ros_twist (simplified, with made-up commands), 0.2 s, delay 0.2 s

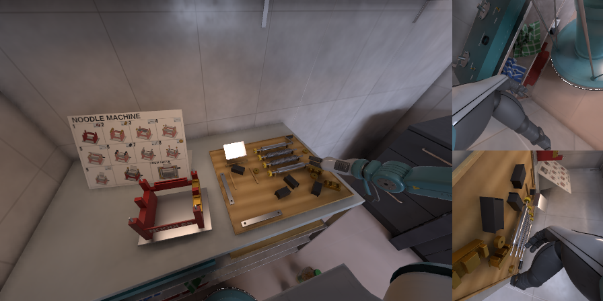R 435 -539 882, 65 -41 -64, 57 82 5, 65, tips 15 7 125, 21 87 125, 4 87 125. L 25 337 610, -38 27 -89, -88 21 43, 96, tips 15 12 123, 21 -106 124, 4 -106 125. Base. Head -17 43. Camera 150 -24 1360, 69 -22 -69, -30 -95 0

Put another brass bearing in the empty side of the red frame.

right_twist: {linear: {x: 0.003, y: 0.001, z: -0.045}, angular: {x: 0.00, y: 0.00, z: 0.00}}
right_gripper: {position: 0.065}
right_thumb: {thumb_x: 0.000, thumb_y: 0.000, thumb_z: 0.000}
right_index: {index_x: 0.000, index_y: 0.000, index_z: 0.000}
right_middle: {middle_x: 0.000, middle_y: 0.000, middle_z: 0.000}
left_twist: {linear: {x: 0.000, y: 0.000, z: 0.000}, angular: {x: 0.00, y: 0.00, z: 0.00}}
left_gripper: {position: 0.096}
left_thumb: {thumb_x: 0.000, thumb_y: 0.000, thumb_z: 0.000}
left_index: {index_x: 0.000, index_y: 0.000, index_z: 0.000}
left_middle: {middle_x: 0.000, middle_y: 0.000, middle_z: 0.000}
cmd_vel: {linear: {x: 0.000, y: 0.000}, angular: {z: 0.00}}
head: {pan: 0.00, tilt: 0.00}
